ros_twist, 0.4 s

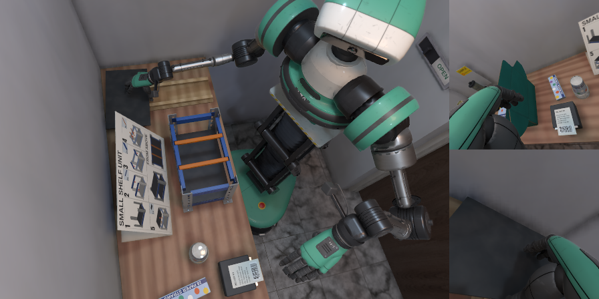R 420 -539 55, 6 -7 -100, 71 -69 10, 92, tips 26 -3 126, 21 102 125, 3 105 126, -12 103 122, -28 102 104. L 397 346 435, 0 0 -100, -100 0 0, 96, tips 15 12 123, 21 -106 124, 4 -106 125, -13 -107 122, -28 -104 102. Base. Camera 669 239 1228, -32 -27 -91, -80 58 10

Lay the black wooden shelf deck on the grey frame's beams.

right_twist: {linear: {x: 0.000, y: 0.000, z: 0.000}, angular: {x: 0.00, y: 0.00, z: 0.00}}
right_gripper: {position: 0.028}
right_thumb: {thumb_x: 0.027, thumb_y: 0.221, thumb_z: -0.120}
right_index: {index_x: 0.011, index_y: 0.064, index_z: -0.048}
right_middle: {middle_x: 0.003, middle_y: 0.098, middle_z: -0.052}
right_ring: {ring_x: -0.011, ring_y: 0.082, ring_z: -0.043}
right_little: {little_x: -0.027, little_y: 0.047, little_z: -0.040}
left_twist: {linear: {x: 0.000, y: 0.000, z: 0.000}, angular: {x: 0.00, y: 0.00, z: 0.00}}
left_gripper: {position: 0.096}
left_thumb: {thumb_x: 0.000, thumb_y: 0.000, thumb_z: 0.000}
left_index: {index_x: 0.000, index_y: 0.000, index_z: 0.000}
left_middle: {middle_x: 0.000, middle_y: 0.000, middle_z: 0.000}
left_ring: {ring_x: 0.000, ring_y: 0.000, ring_z: 0.000}
left_little: {little_x: 0.000, little_y: 0.000, little_z: 0.000}
cmd_vel: {linear: {x: 0.000, y: 0.000}, angular: {z: 0.000}}
